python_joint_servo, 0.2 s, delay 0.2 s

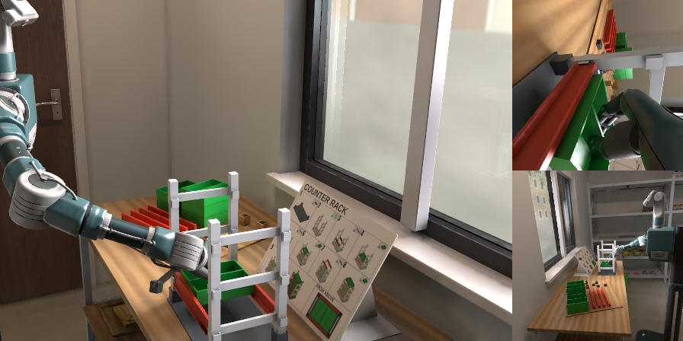R joints 47 64 -65 60 142 -62 -151, 571 -376 94, 63 20 -75, -24 97 6, 0, tips 14 40 125, 24 55 126, 7 55 125, -10 43 56, -22 42 51. Torso joints 731. Base. Camera 393 -1628 776, 21 93 -30, 98 -21 2
arm.servo_j([0.819, 1.109, -1.127, 1.052, 2.484, -1.085, -2.630])
arm.gripper.move(0.000)
arm.move_thumb(0.014, 0.040, 0.125)
arm.move_index(0.024, 0.055, 0.126)
arm.move_middle(0.007, 0.055, 0.125)
arm.move_ring(-0.010, 0.043, 0.056)
arm.move_little(-0.022, 0.042, 0.051)
torso.move(0.731)
base.move(0.000, 0.000, 0.000)

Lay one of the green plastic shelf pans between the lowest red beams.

arm.servo_j([0.809, 1.124, -1.079, 1.078, 2.374, -1.061, -2.601])
arm.gripper.move(0.008)
arm.move_thumb(0.015, 0.035, 0.125)
arm.move_index(0.024, 0.059, 0.126)
arm.move_middle(0.007, 0.060, 0.126)
